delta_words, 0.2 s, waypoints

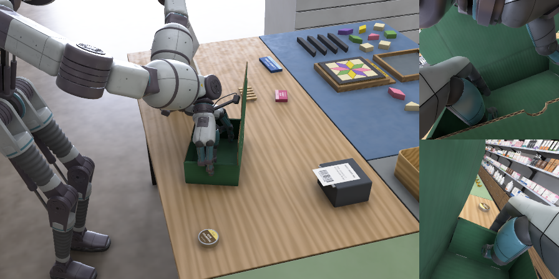R -27 880 1097, 8 95 -29, -22 -27 -94, 3, tips 22 41 153, 24 73 153, 9 55 82. L 8 912 1285, 34 92 -20, -93 36 2, 15, tips 23 -36 152, 22 -88 155, 9 -54 93. Base. Camera 941, -2 58 82, 100 4 0

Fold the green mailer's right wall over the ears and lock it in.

R right 2 down 4 near 2 tipaway 0 close 3t499526491i504477491m500500498 L right 5 down 27 away 2 tipaway 1 tipright 1 open 39t494540501i500500500m500500501 B500500500
